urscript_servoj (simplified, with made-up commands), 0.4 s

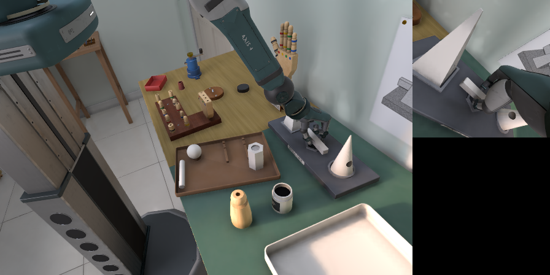R joints 0 98 55 -11 -12, 702 4 35, 3 -12 -99, 99 16 1, 8, tips 15 32 123, 16 65 125, 6 45 63. Torso joints 941. Camera 434 -569 602, -8 76 -65, 98 -4 -17
servoj([0.0060, 1.7082, 0.9609, -0.1942, -0.2035])
rq_move(233)
set_thumb([0.015, 0.032, 0.123])
set_index([0.016, 0.065, 0.125])
set_middle([0.006, 0.045, 0.063])
set_torso([0.941])

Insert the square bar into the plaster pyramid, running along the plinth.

servoj([0.0034, 1.7057, 0.9652, -0.1966, -0.2460])
rq_move(210)
set_thumb([0.016, 0.024, 0.124])
set_index([0.017, 0.069, 0.126])
